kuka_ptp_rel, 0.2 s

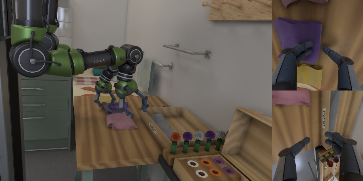R joints -19 -10 110 0 -110 15, 428 -125 128, 50 0 -87, 86 9 50, 40, tips 0 -29 145, 12 27 146, -12 28 146. L joints -3 -13 95 2 -110 3, 341 203 21, 19 0 -98, -98 0 -19, 26, tips 0 22 145, 12 -21 146, -12 -21 146. Torso joints 753. Camera 199 -919 455, 25 93 -28, 97 -23 10

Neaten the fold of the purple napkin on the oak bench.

R: GRIP(39.6)
L: PTP_REL {A1 0.00, A2 0.16, A3 -0.26, A4 0.00, A5 0.10, A6 0.00}
L: GRIP(19.6)
L: SET_thumb({thumb_x 0.0, thumb_y -2.1, thumb_z -0.1})
L: SET_index({index_x 0.0, index_y 1.4, index_z -0.2})
L: SET_middle({middle_x 0.0, middle_y 1.0, middle_z 0.8})
